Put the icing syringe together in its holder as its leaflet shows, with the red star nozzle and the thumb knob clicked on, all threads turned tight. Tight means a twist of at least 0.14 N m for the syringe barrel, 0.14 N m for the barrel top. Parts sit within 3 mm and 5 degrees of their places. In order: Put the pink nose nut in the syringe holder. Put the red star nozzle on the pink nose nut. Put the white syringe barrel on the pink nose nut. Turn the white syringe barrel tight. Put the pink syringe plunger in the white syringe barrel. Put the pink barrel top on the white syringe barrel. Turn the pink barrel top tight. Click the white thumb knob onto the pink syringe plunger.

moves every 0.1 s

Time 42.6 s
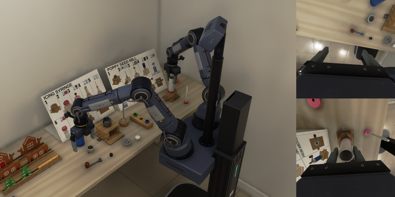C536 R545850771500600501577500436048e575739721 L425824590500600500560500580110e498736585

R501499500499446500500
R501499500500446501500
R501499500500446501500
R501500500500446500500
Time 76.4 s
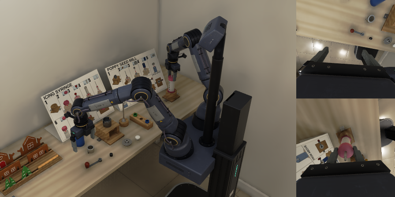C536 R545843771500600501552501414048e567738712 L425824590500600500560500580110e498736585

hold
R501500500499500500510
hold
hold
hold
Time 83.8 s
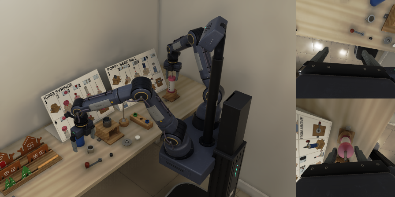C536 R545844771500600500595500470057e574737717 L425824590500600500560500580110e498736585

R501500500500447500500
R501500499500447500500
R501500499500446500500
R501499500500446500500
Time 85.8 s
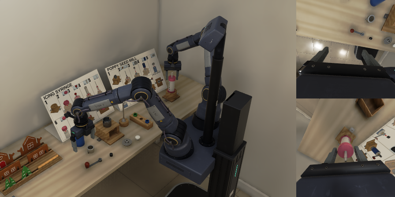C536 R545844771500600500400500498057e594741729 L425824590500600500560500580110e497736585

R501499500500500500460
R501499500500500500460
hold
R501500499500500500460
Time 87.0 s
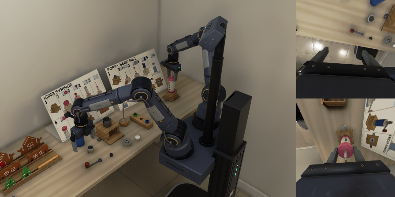C536 R545844771500600500431500572048e589739726 L425824590500600500560500580110e498736585

R500500499500555500500
R501500499500555500500
R501500500500556500500
R501500499500555500500
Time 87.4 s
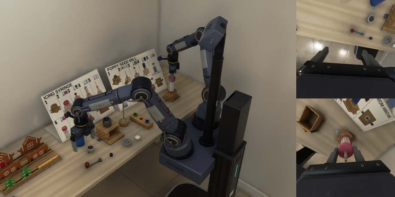C536 R545844771500600500515500599048e585738723 L425824590500600500560500580110e498736585

R501500500500555500500
R501500500500555500500
R501500500500556500500
R501500500500555500500
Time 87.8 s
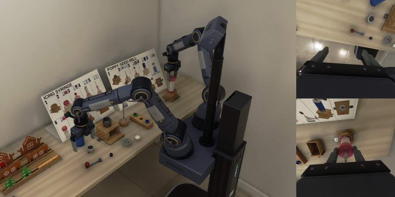C536 R545844771501600500582500557048e580738721 L425824590500600500560500580110e498736585

R501500500501555500500
R501500500501556500500
R501500500501556500500e482501490
R501500500500555500500
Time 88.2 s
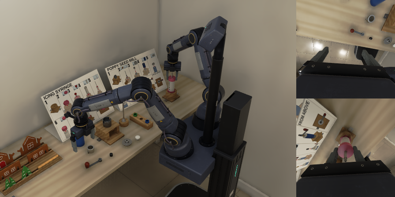C536 R545844771500600500598500480048e574738717 L425824590500600500560500580110e498736585

R501500500500555500500
R501500500501554500500
R501500500501545500500
R501500500501534500500
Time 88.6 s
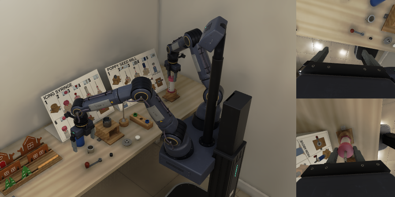C536 R545844771500600500558500419048e568738713 L425824590500600500560500580110e498736585

R501500500500518500500
R501500500500507500500
hold
R501500500500500500500
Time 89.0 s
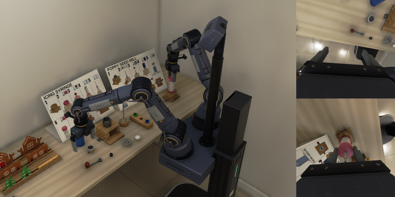C536 R545845771500600499546499411048e566739713 L425824590500600500560500580110e498736585

hold
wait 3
R501500500500500500514
hold
hold
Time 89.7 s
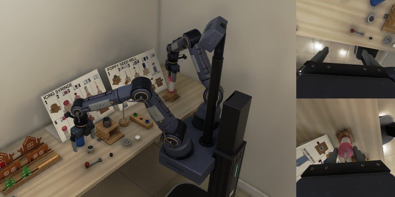C536 R545845771500600499547499412057e566739713 L425824590500600500560500580110e498736585

hold
hold
hold
R501494499
R501478500
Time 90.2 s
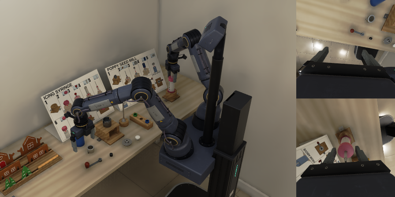C536 R545844771500600499546499411062e567738713 L425824590500600500560500580110e498736585

R499465496501496501500
R493466484501484500500
R487477471500471500484
R481495461500464500500
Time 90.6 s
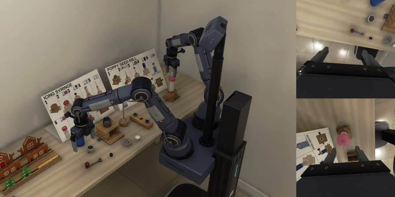C536 R541831765500600500565500424062e575733706 L425824590500600500560500580110e498736585

R479509456500462500500
R478515454500461500500
R478516453499460500500
R478516454499460500500
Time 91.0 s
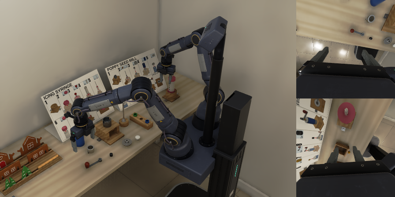C536 R532837746500600500596500471046e577731702 L425824590500600500560500580110e498736585

R478516454500460500500
R478516453500460500500
R478516453500460500500
R478517453499460500500
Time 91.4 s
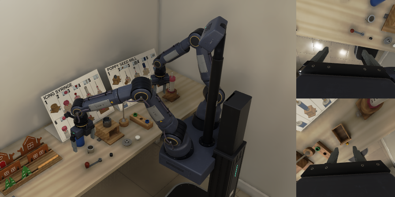C536 R522844726500600500596500530046e572731700 L425824590500600500560500580110e498736585

R479516455499461500500
R478516455499461501500
R478516454499461501500
R479516455500461500500
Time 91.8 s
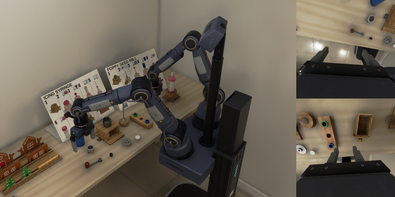C536 R513850709500600500569500572046e564734697 L425824590500600500560500580110e498736585

R478515454500460500500
R479515455499461501500
R479516455499461501500
R479516454500461500500
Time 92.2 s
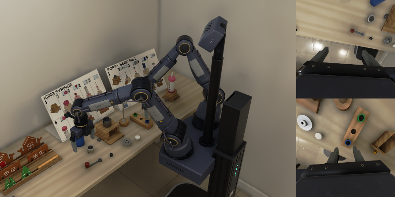C536 R502858688500600500511500599046e553739694 L425824590500600500560500580110e498736585

R478516454500461500500
R478516455499461501500
R480517458499462501500
R485518467500468500500
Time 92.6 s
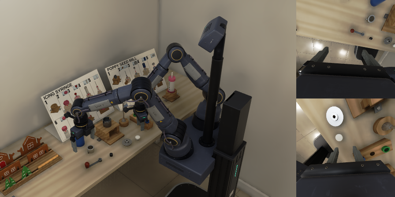C536 R493865669500600500454500589046e541748688 L425824590500600500560500580110e498736585

R490518477500475500500
R495511488499487501500
R499503497499496501500
hold
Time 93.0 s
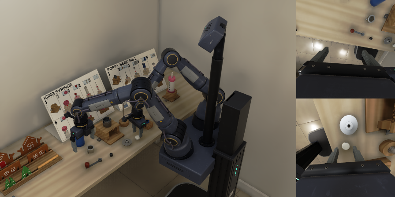C536 R489870662500600500435500576046e536753686 L425824590500600500560500580110e498736585

hold
hold
hold
R502499501
hold
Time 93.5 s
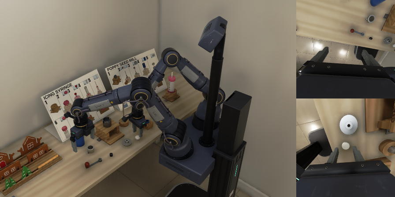C536 R490870662500600500435500576046e536753686 L425824590500600500560500580110e498736585

hold
hold
R501509500
R501518500
R501521500
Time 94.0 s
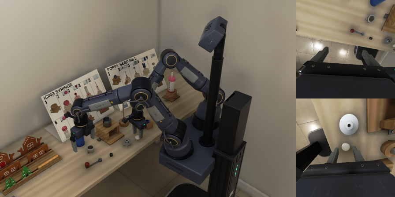C536 R490874662500600500435501576046e534755686 L425824590500600500560500580110e498736585

R501517500
R501511501
R501506501
R501502500
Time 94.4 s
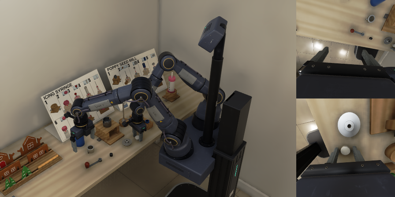C536 R489879663500600500435500576046e531758685 L425824590500600500560500580110e498736585

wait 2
R501500500500500500460
R501500500500500500460
R501499500500500500460
hold
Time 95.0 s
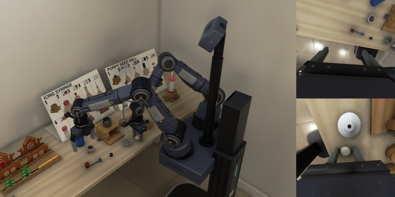C536 R489880662500600500435500576039e531759685 L425824590500600500560500580110e498736585

R501499500500500500461
hold
hold
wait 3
R504483505500504501500
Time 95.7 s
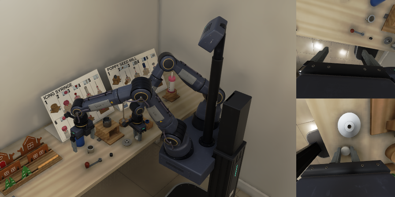C536 R489880662501600500435501576028e531759685 L425824590500600500560500580110e498736585

R507467512501509501500
R512460522501513501500
R517464532500514500500
R521469540500515499500
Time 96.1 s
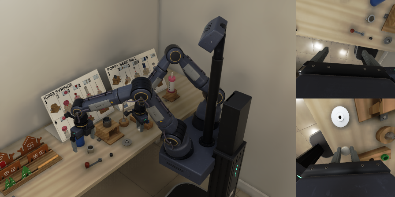C536 R494866671499600501448499586028e542748690 L425824590500600500560500580110e498736585

R523474543500515499500
R523477543500515500500
R523479545500515500500
R523480544500515500500
